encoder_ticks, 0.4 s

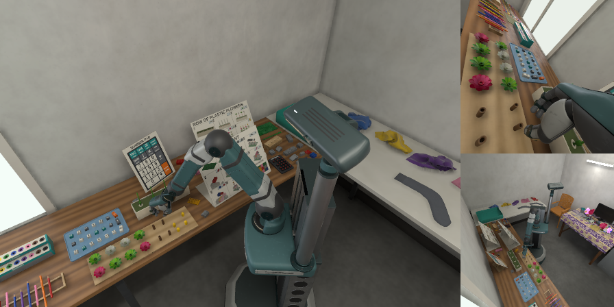R joints 13 29 121 -7 0, 570 -98 92, 0 0 -100, 98 -22 0, 25, tips 15 27 125, 24 67 125, 7 67 125. Torso joints 625. Base. Camera 151 690 1192, 6 -75 -66, -100 -6 -3
2190,2373,3428,1971,2048,25,15,27,125,24,67,125,7,67,125,625,0,0,2048

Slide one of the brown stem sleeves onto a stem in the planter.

2191,2411,3424,1938,2048,25,15,27,125,23,67,125,7,67,125,625,0,0,2048
